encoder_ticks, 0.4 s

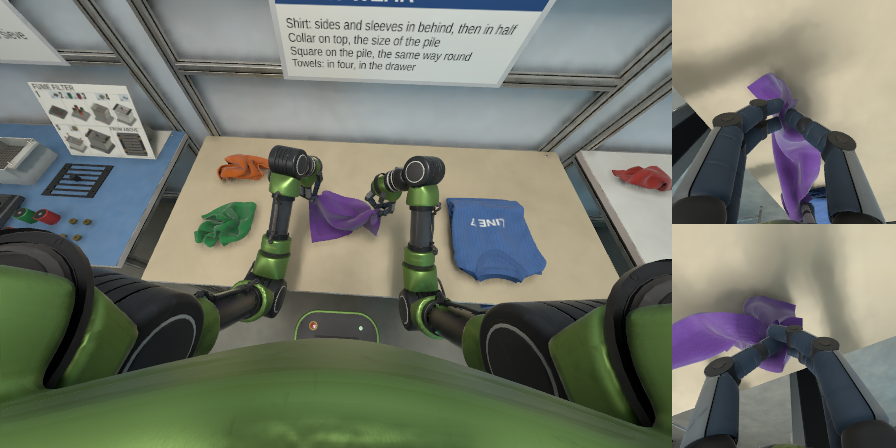R joints -5 8 121 36 -105 135, 489 -123 1001, 0 0 -100, -38 -92 0, 0, tips 0 -10 141, 12 -8 142, -12 4 146. L joints -12 11 118 10 -90 168, 536 104 1001, 0 -1 -100, 88 -47 0, 0, tips 0 8 145, 12 -8 146, -12 -7 146. Torso joints 660. Base. Head 3 63. Camera 98 3 1645, 45 2 -89, 5 -100 0
1992,2143,3427,2461,854,3582,0,0,-10,141,12,-8,142,-12,4,146,1912,2174,3386,2167,1028,3957,0,0,8,145,12,-8,146,-12,-7,146,660,0,0,2048,2081,2764

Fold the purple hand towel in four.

1991,2140,3432,2461,853,3584,0,0,12,128,12,-23,131,-12,-20,131,1912,2170,3391,2167,1026,3958,0,0,-23,123,12,18,131,-12,18,132,660,1,0,2048,2081,2764
